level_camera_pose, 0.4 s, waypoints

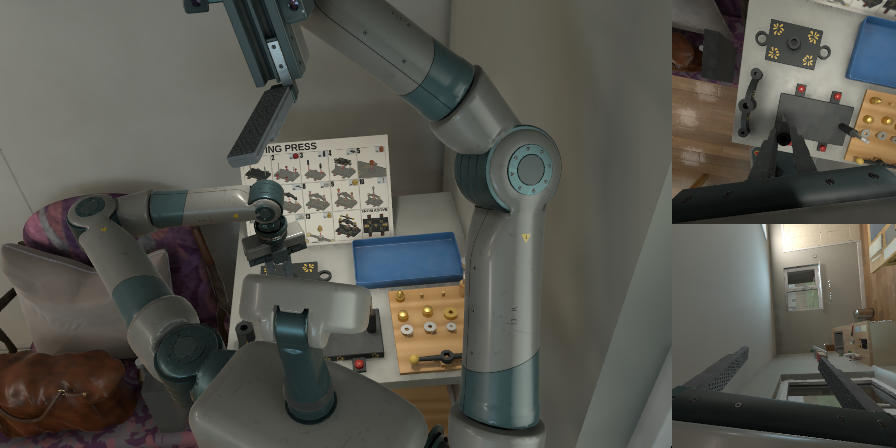R -107 216 422, -15 -9 -98, 22 97 -12, 128. L -201 1062 997, 0 100 1, 93 -1 38, 23. Base. Camera 2119, -5 66 75, 100 7 0
R473554355485491402522597488128 L450766499500600501593499538023 B500500500

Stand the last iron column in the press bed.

L450782499500600500593500537000
